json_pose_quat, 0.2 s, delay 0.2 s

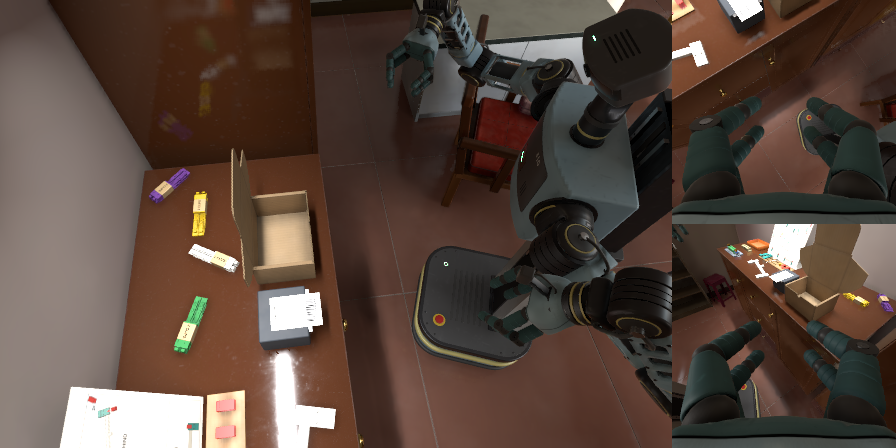R 442 -112 262, 22 89 -41, 97 -25 -2, 46, tips 19 -31 131, 19 31 131, -19 31 131, -19 -31 131. L 199 396 272, 51 -16 -85, -22 -97 5, 46, tips 19 31 131, 19 -31 131, -19 -31 131, -19 31 131. Base. Camera 411 688 944, 12 -49 -86, -97 -24 0
{"right": {"position": [0.442, -0.112, 0.262], "rotation": [0.339, -0.665, -0.511, -0.426], "gripper": 0.046, "thumb": [0.019, -0.031, 0.131], "index": [0.019, 0.031, 0.131], "middle": [-0.019, 0.031, 0.131], "ring": [-0.019, -0.031, 0.131]}, "left": {"position": [0.199, 0.396, 0.272], "rotation": [0.056, 0.956, -0.102, 0.271], "gripper": 0.046, "thumb": [0.019, 0.031, 0.131], "index": [0.019, -0.031, 0.131], "middle": [-0.019, -0.031, 0.131], "ring": [-0.019, 0.031, 0.131]}, "base": [0.000, 0.000, 0.000]}

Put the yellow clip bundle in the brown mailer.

{"right": {"position": [0.443, -0.111, 0.262], "rotation": [0.339, -0.665, -0.511, -0.425], "gripper": 0.047, "thumb": [0.019, -0.031, 0.130], "index": [0.019, 0.032, 0.131], "middle": [-0.019, 0.032, 0.131], "ring": [-0.019, -0.032, 0.131]}, "left": {"position": [0.199, 0.397, 0.272], "rotation": [0.057, 0.956, -0.102, 0.271], "index": [0.019, -0.032, 0.131], "middle": [-0.019, -0.032, 0.131], "ring": [-0.019, 0.032, 0.131]}, "base": [0.005, 0.112, -0.250]}
